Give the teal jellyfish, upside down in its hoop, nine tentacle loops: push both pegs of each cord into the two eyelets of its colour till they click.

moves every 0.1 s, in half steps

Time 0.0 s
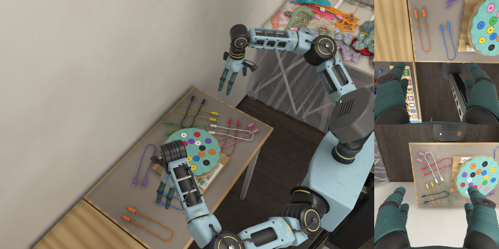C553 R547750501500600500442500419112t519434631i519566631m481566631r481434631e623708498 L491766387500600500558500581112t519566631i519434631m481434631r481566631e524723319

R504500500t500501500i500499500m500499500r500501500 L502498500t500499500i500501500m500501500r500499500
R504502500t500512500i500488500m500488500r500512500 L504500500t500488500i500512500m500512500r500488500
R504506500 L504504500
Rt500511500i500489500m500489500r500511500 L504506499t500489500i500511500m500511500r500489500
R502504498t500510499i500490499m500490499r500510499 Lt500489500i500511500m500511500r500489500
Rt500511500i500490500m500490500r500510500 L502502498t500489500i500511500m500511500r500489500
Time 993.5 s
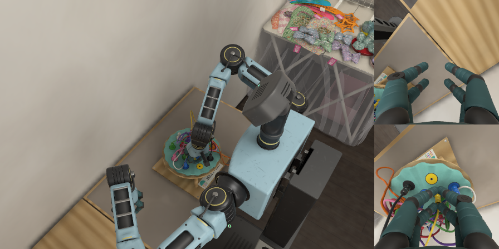C553 R509801441492598517408500460000t519497632i519508633m481509632r481495632e543718496 L450785378500600500402500481030t518523631i519477631m481477631r481523631e476732306

Rt500509496m500487495
hold
R504504500498500500500r500512494
Ri500486493
Rm500488495
hold
hold
hold
hold
hold
hold
hold
hold
R502502500
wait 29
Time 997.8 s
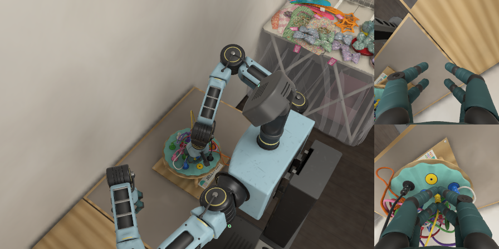C553 R509801441493598516408500460000t519497632i519508633m481509632r481495632e543718496 L450785378500600500402500481030t518523631i519477631m481477631r481523631e476732306

hold
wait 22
R504510502491500495500
R502516502483500492500t500517491i500474486m500476488r500523487
R502528502t500527482i500460471m500462473r500537472
R504538500t500534472i500452454m500454457r500546456
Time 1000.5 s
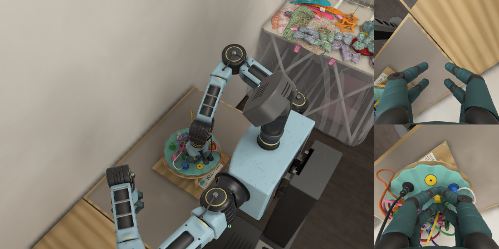C553 R509802441495599511408499460000t519498632i519507633m481508632r481496631e545719498 L450785378500600500402500481030t518523631i519477631m481477631r481523631e476732306

R506542501r500545456
Rt500531476i500454458m500457462r500543461
R504528500t500527481i500457465m500460469r500539468
R498502504500500500500t500525483i500459468m500462472r500537471
Rt500516490i500469480m500471483r500526483
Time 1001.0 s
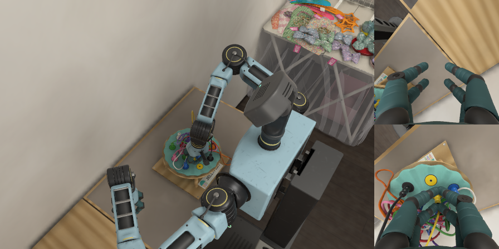C553 R509802441493599512408499460000t519499631i519508633m481508631r481497631e545719498 L450785378500600500402500481030t518523631i519477631m481477631r481523631e475732306

Rt500502497i500488493m500488495r500507495
Rt500494500i500500498m500499500r500496500
Rt500495500i500501498m500500499r500495500
R504502499m500501500r500496501
Rm500501500r500498500
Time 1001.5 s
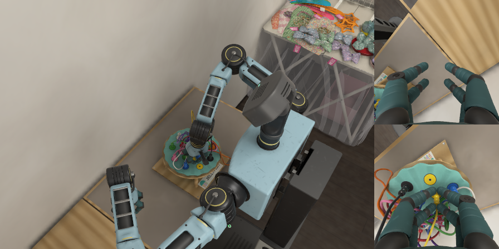C553 R509802441493599512408499460000t519492631i519508631m481508630r481491631e545719498 L450785378500600500402500481030t518523631i519477631m481477631r481523631e476732306

hold
Rm500500501
hold
Rt500493500i500507500m500507501r500492500
R502498500m500509501r500491500
